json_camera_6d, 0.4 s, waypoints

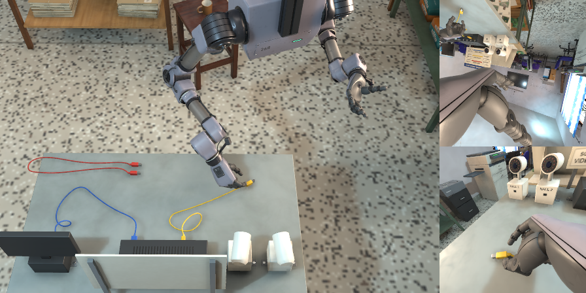R 83 124 1830, 58 24 78, 20 88 -42, 15, tips 15 25 124, 22 68 126, 5 43 74, -11 40 66, -27 37 60. L 542 -161 1690, 40 33 -85, 64 -77 0, 96, tips 15 12 123, 26 -105 124, 5 -106 125, -16 -106 122, -40 -102 103. Base. Camera 1605, 1 -59 -81
{"right": {"position": [0.083, 0.124, 1.830], "rotation": [0.790, -0.400, -0.465, 0.200, 0.884, -0.422], "gripper": 0.015, "thumb": [0.015, 0.025, 0.124], "index": [0.022, 0.068, 0.126], "middle": [0.005, 0.043, 0.074], "ring": [-0.011, 0.040, 0.066], "little": [-0.027, 0.037, 0.060]}, "left": {"position": [0.542, -0.161, 1.690], "rotation": [0.654, 0.547, 0.522, 0.642, -0.767, 0.000], "gripper": 0.096, "thumb": [0.015, 0.012, 0.123], "index": [0.026, -0.105, 0.124], "middle": [0.005, -0.106, 0.125], "ring": [-0.016, -0.106, 0.122], "little": [-0.040, -0.102, 0.103]}, "base": [0.000, 0.000, 0.000]}

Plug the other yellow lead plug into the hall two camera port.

{"right": {"position": [0.088, 0.121, 1.835], "rotation": [0.799, -0.427, -0.423, 0.228, 0.867, -0.444], "gripper": 0.015, "thumb": [0.015, 0.025, 0.124], "index": [0.022, 0.067, 0.126], "middle": [0.005, 0.043, 0.073], "ring": [-0.011, 0.040, 0.065], "little": [-0.027, 0.037, 0.059]}, "left": {"position": [0.542, -0.161, 1.690], "rotation": [0.654, 0.548, 0.522, 0.642, -0.767, -0.001], "gripper": 0.096, "thumb": [0.015, 0.012, 0.123], "index": [0.026, -0.105, 0.124], "middle": [0.005, -0.106, 0.125], "ring": [-0.016, -0.106, 0.122], "little": [-0.040, -0.102, 0.103]}, "base": [0.000, -0.001, 0.000]}
